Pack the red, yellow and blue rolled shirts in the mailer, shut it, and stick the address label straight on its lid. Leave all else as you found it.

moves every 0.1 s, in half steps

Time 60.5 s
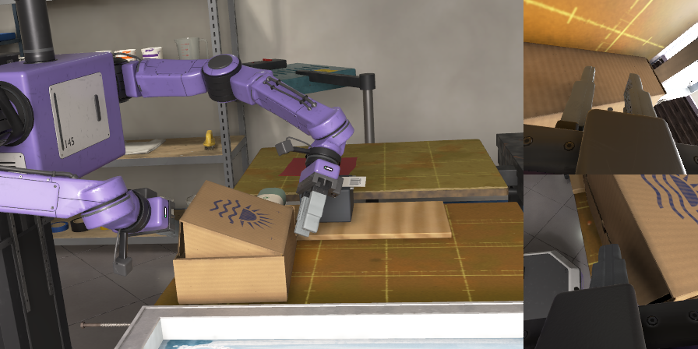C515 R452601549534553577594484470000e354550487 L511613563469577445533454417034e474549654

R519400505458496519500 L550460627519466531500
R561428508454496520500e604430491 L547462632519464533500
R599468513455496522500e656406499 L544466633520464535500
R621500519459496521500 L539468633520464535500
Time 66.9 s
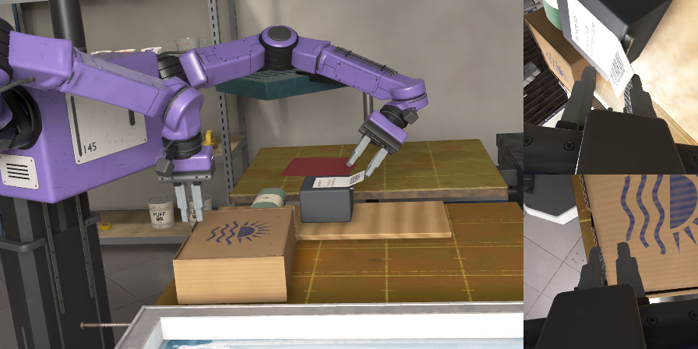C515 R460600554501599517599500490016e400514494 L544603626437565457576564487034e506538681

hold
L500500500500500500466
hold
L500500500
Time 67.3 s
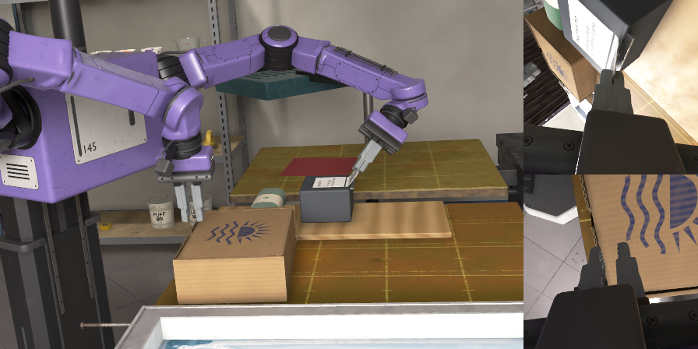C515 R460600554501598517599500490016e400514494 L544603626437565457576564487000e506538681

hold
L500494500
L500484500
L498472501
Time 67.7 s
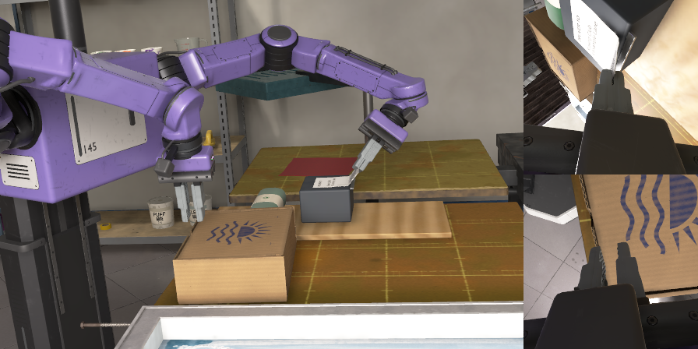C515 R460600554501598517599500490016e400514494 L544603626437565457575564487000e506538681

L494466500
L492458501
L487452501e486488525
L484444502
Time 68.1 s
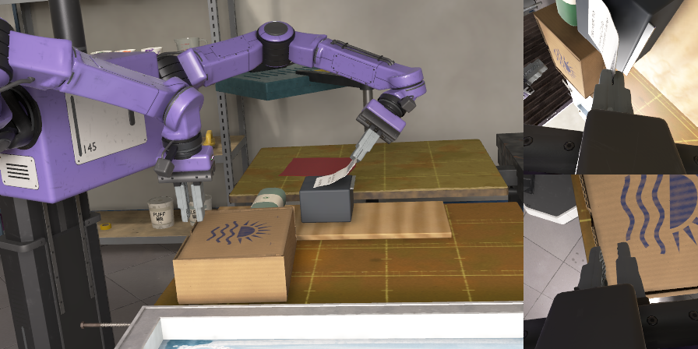C515 R460600554501598517599500490016e400514494 L543597626438565457576564487000e505535684

L482436503
L475430497501500502500
L466428483500500506500e482466515
L449438458503500512500e487454499
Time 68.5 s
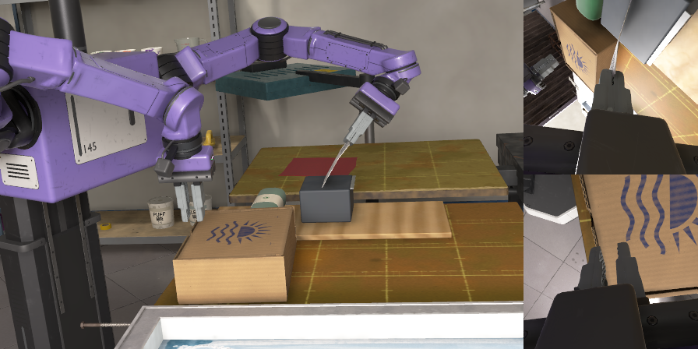C515 R460600554501599517599500490016e400514494 L539586625437565457575565487000e502533688

L430458426503498518500e493442477
L416478402503498525500e499434453
L407490388504496526500e503432437
L405498383505496528500e506446433
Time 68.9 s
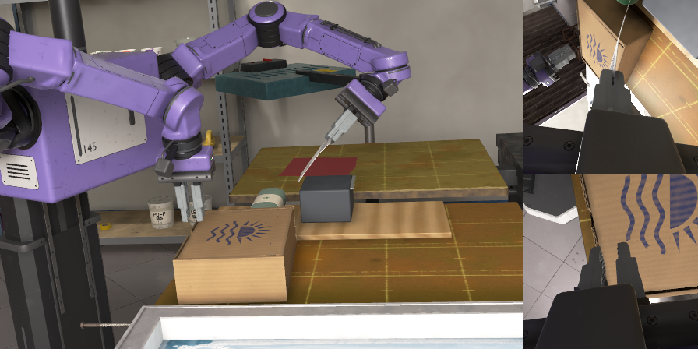C515 R460600554501599517599500490016e400514494 L528582613431559458568572489000e502523683

L404504381505494528500
L404512381505494528500
L406516380503494529500
L406522380503496529500
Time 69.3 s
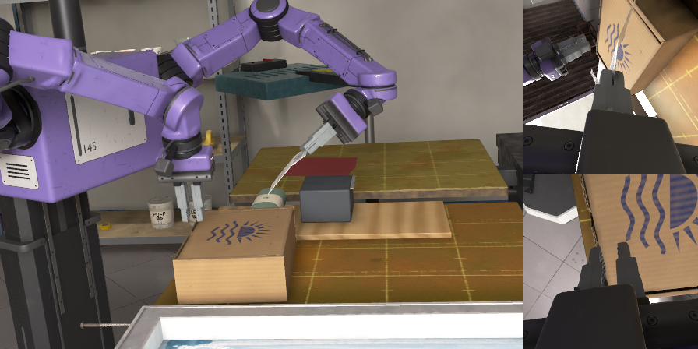C515 R460600554501599517599500490016e400514494 L512583593423548457555583493000e503519673

L406526380503496529500
L407532382503496529500e523526422
L407536382503494529500e522534420
L416546389502496523500e520540419
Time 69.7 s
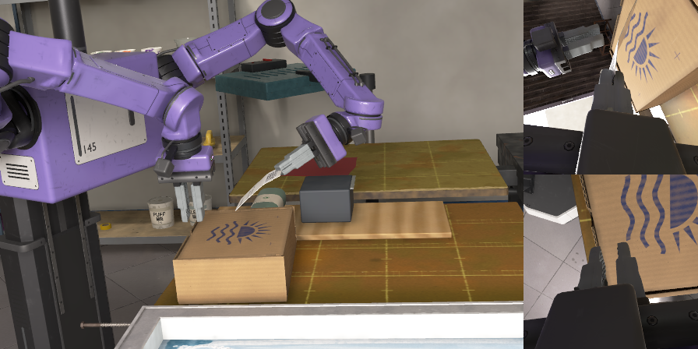C515 R460600554501599517599500490016e400514494 L499588575418536456543590495000e507522661

L429558401501496514500
L447566420501496502500
L466568440498496490500
L483556462498498484500
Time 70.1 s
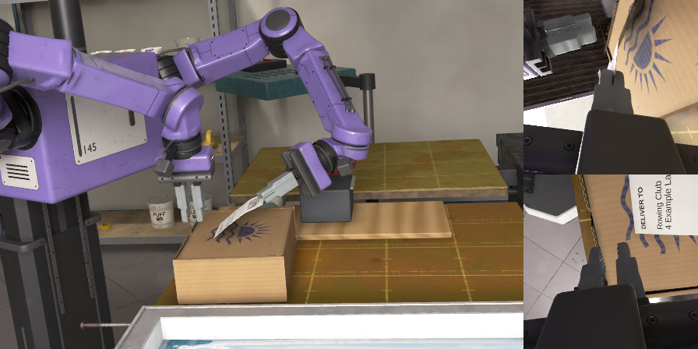C515 R460600554501599517599500490016e400514494 L491597562418535455541591496000e509527649

L492536480
hold
hold
hold
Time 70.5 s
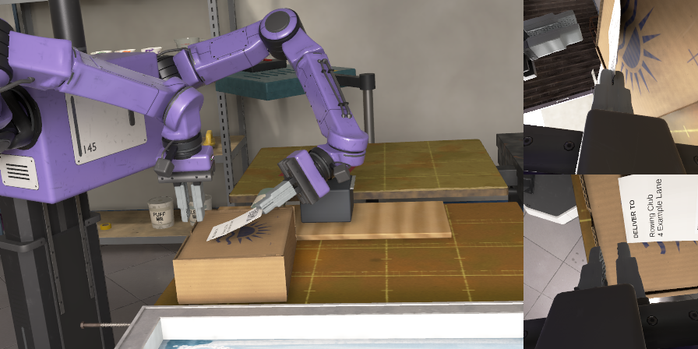C515 R460600554501599517599500490016e400514494 L490601561419539455545589496000e509527647

hold
R521510520 L502508499499500492500
R541522538 L502516499498500484500
R558532555 L503522501498500477500
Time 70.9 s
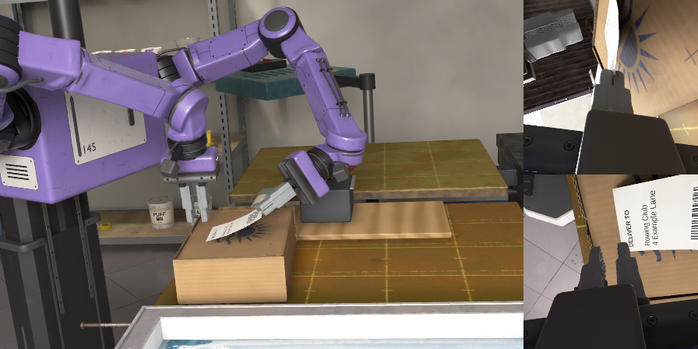C515 R463602557501599517599500490016e403514496 L490602560421542455549587495000e509527646

R564538559 L505522502497500475500
R551538547 L503516501
R531536531501502497500e545522521 L502508499
R514534514501502497500e526522507
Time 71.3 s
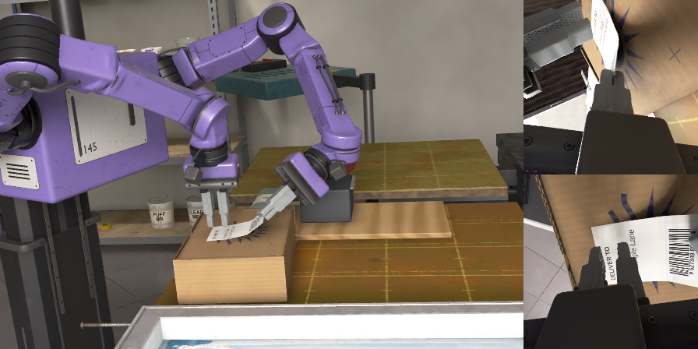C515 R471607564501599517599501490016e414516502 L491604561425548454557582494000e508524646

R504532505 L499502498499500498500
R503524501
L500500500500500500514
hold
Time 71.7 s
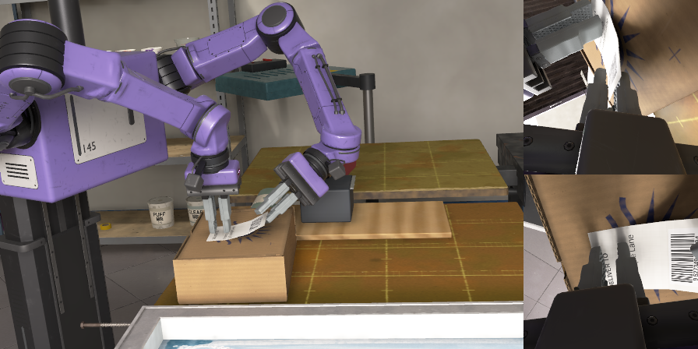C515 R471610564502598517599500489016e416518502 L490604561426549455557582494014e508524646

hold
hold
L504500499
L523500498
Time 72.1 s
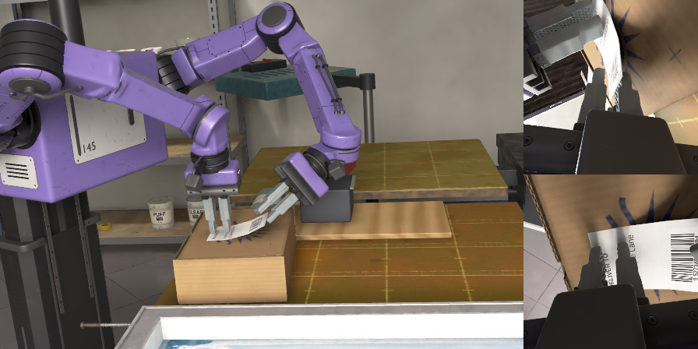C515 R471610564502599517599499489016e416518502 L491604561425549455557582494014e508524646

L542496498
L562486516
R503506501 L570476537
R516492498 L569468555
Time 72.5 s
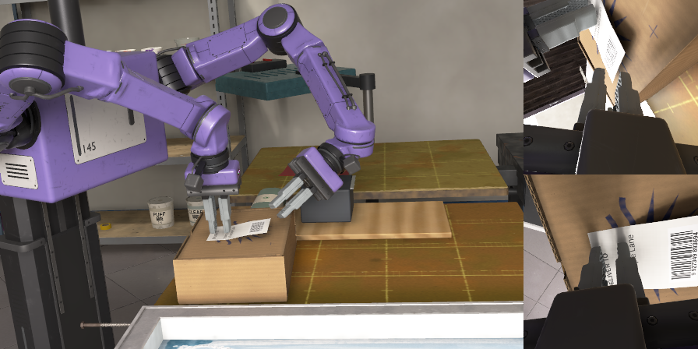C515 R471610564502598517599500489015e416518502 L499602563426549455557582494014e509525647

R533480498 L559466558
R554480494 L541474544
R560490494 L523484525
R547508494 L506494510500500500500
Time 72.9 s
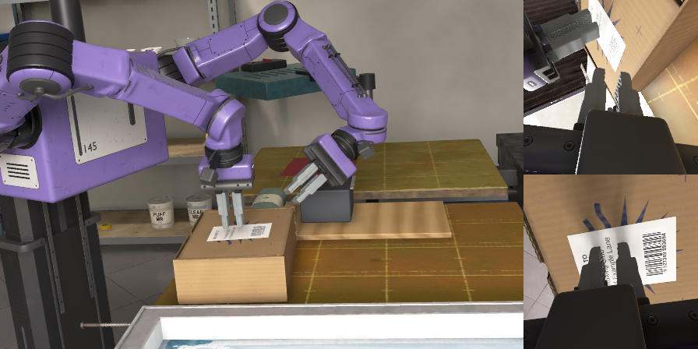C515 R478608564502598517599500489016e418519504 L505598570426549454557582494014e508523653

R528522495
R514522497
R508512499 L500500500
R516494498
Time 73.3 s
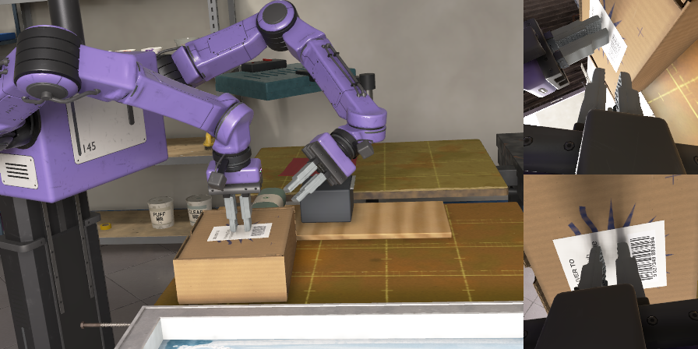C515 R481610563502598517599500489015e421521505 L505598570426549454557582494014e508523653

R533480496
R549482494
R554490494e523520515
R541508495
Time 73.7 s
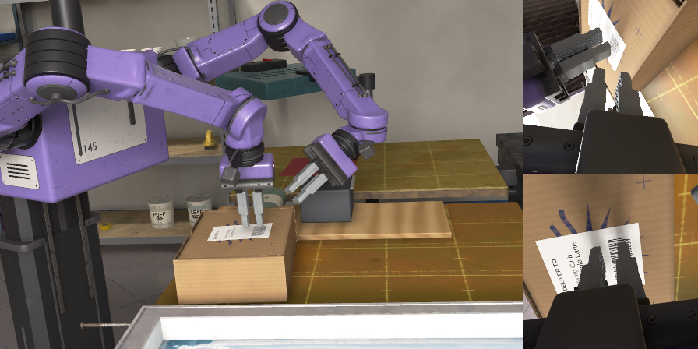C515 R488608562502598517599500489016e423522507 L506598570426549454557582494014e508523653

R525520497
R512520497
hold
hold
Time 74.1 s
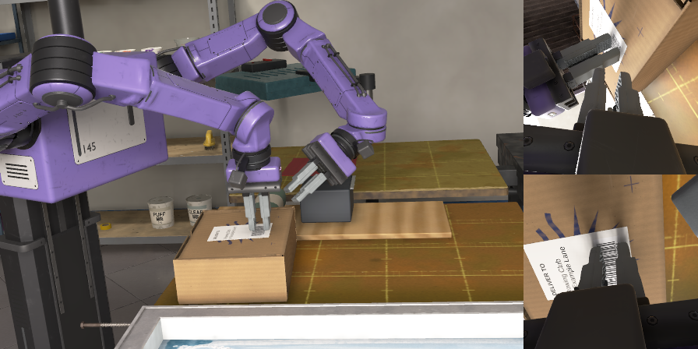C515 R490609562502598517599500489016e425525508 L505598570426549454557582494014e508523653

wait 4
L504502499
hold
hold
hold
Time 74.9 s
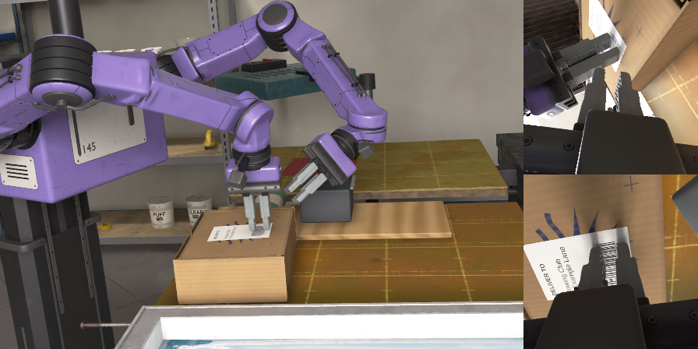C515 R490609562502598517599500489015e425525508 L505598570426549454557582494014e508524653

hold
R499476496 L504494505500500500536
R493444488500500500540 L504488511
R475420458500500500540 L505478517
R453414428500500500540e424460448 L501470523
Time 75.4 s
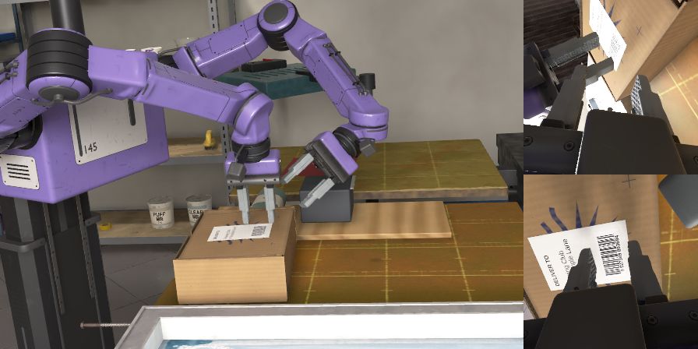C515 R489604561502598517599500489052e422521507 L506597572426549454557582494050e508523654

R433422401500500500518e402468431 L499468526
R424434384e390478427 L501470523
R421440376e382484430 L503476518
R422446378e382492439 L502482516
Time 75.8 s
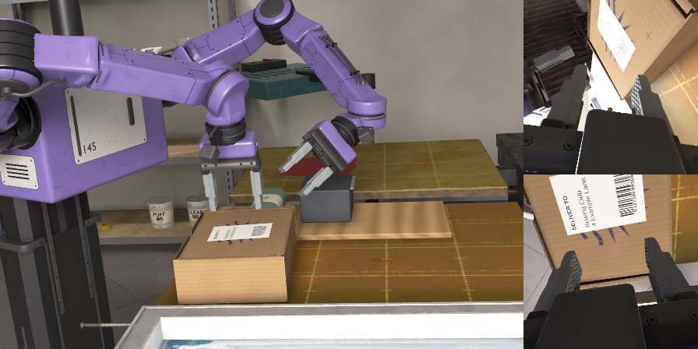C515 R481594547503598517599499489070e407517496 L506593575426549454557582494050e507520658

R430452392 L500488511
R440460412
R460474441
hold
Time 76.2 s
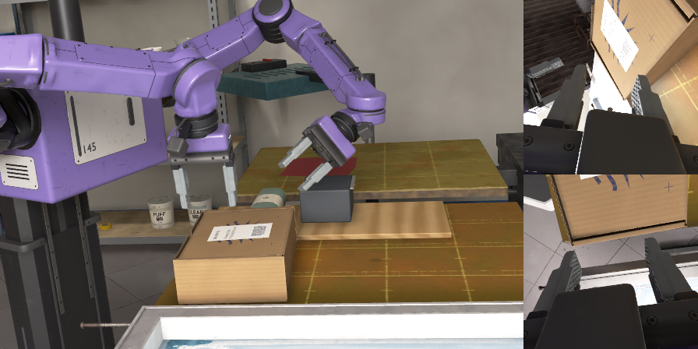C515 R470586529503598517599499489070e392516489 L506591576426549454557582494050e506519660

hold
R499498496 L503500501
hold
hold
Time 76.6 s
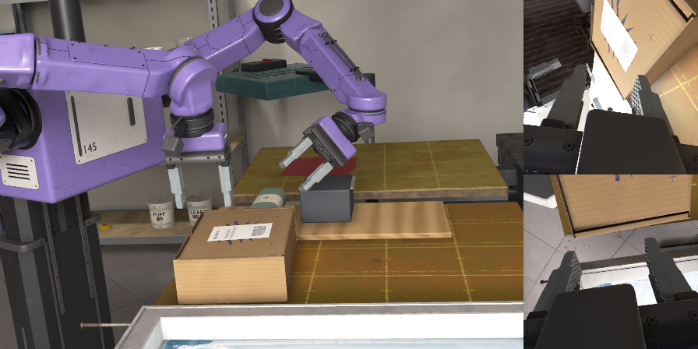C515 R469585528502598517599500489070e390516489 L506591577426549454557582494050e506519660

hold
hold
L498500501
hold
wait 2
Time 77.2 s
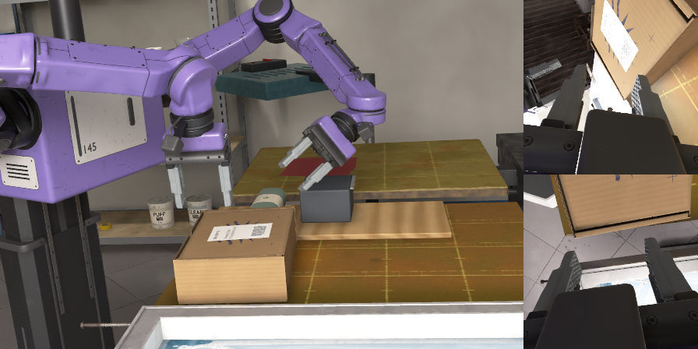C515 R469585528502599517599500489070e390516489 L506591577426549454557582494050e506519660

hold
hold
hold
hold
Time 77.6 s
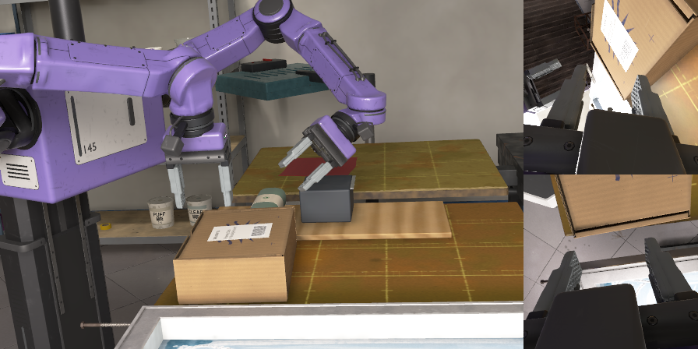C515 R469585528502599517599500489070e390516489 L506591577426549454557582494050e506519660

hold
hold
hold
hold
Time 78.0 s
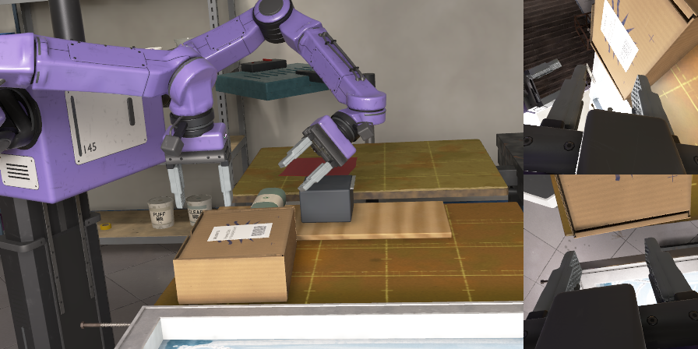C515 R469585528502598517599500489070e390516489 L506591577426549454557582494050e506519660

done
